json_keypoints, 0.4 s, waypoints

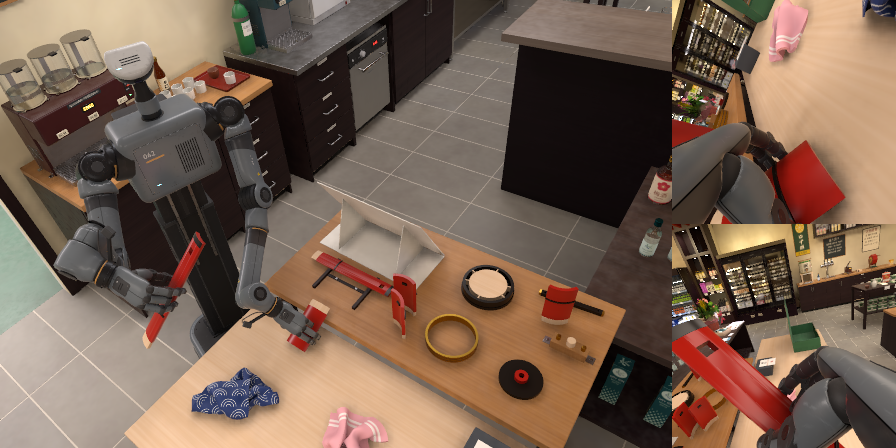R 628 -204 465, -1 74 -67, 100 0 -1, 23, tips 21 16 126, 26 70 127, 6 39 103, -15 69 123. L 598 89 -19, -12 38 -92, -96 -29 0, 79, tips 17 2 124, 28 -93 125, 6 -94 125, -13 -40 67. Base. Camera 1557 -249 1361, -64 35 -68, 57 82 -12
{"right": {"points": [629.0, -292.4, 545.6, 606.9, -203.5, 465.2, 649.5, -203.6, 464.7], "thumb": [20.5, 15.9, 125.6], "index": [25.6, 70.4, 126.9], "middle": [5.6, 39.5, 102.9], "ring": [-14.5, 69.0, 123.2]}, "left": {"points": [612.7, 43.1, 90.8, 551.0, 74.7, -18.8, 645.4, 103.4, -19.3], "thumb": [16.8, 1.7, 123.9], "index": [27.8, -92.8, 125.0], "middle": [5.6, -94.3, 124.9], "ring": [-13.1, -40.2, 67.1]}, "base": [0.0, 0.0, 0.000]}

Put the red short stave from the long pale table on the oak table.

{"right": {"points": [628.8, -292.1, 545.9, 614.1, -203.2, 465.5, 641.8, -203.3, 465.1], "thumb": [20.4, 31.4, 123.9], "index": [24.8, 61.5, 125.9], "middle": [5.6, 41.5, 104.7], "ring": [-13.9, 62.9, 122.0]}, "left": {"points": [612.8, 43.1, 90.6, 558.6, 76.9, -19.1, 638.1, 101.1, -19.4], "thumb": [16.6, -5.7, 125.8], "index": [27.8, -89.8, 125.8], "middle": [5.6, -92.4, 125.0], "ring": [-13.1, -40.2, 64.6]}}
